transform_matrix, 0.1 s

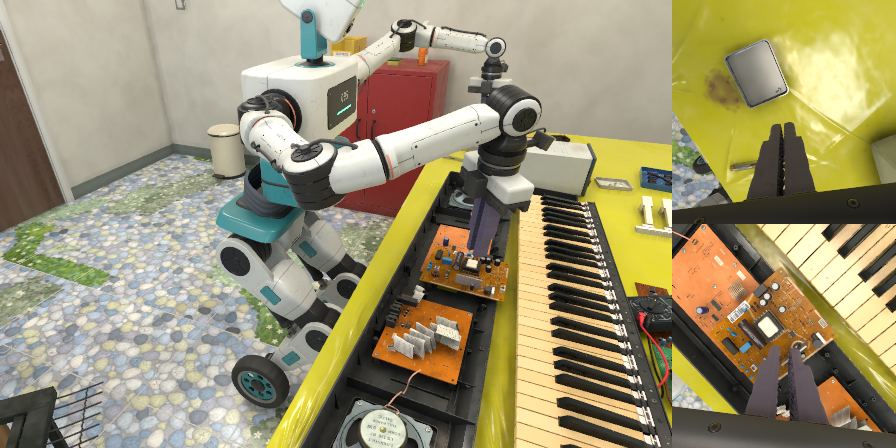R 521 -298 109, -3 13 -99, 60 -79 -12, 11. L 477 506 101, 2 -8 -100, 97 -25 4, 3. Base. Camera 506 -974 516, -32 81 -50, 93 36 0
right matrix: 0.801 0.598 -0.031 0.521 0.597 -0.792 0.125 -0.298 0.050 -0.119 -0.992 0.109; gripper: 0.011
left matrix: 0.255 0.967 0.025 0.477 0.965 -0.252 -0.076 0.506 -0.067 0.043 -0.997 0.101; gripper: 0.003
base: 0.000 0.000 0.000

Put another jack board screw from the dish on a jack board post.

right matrix: 0.649 0.759 -0.057 0.516 0.750 -0.625 0.217 -0.233 0.128 -0.184 -0.975 0.120
left matrix: 0.184 0.982 0.045 0.477 0.969 -0.174 -0.173 0.442 -0.162 0.076 -0.984 0.105; gripper: 0.006
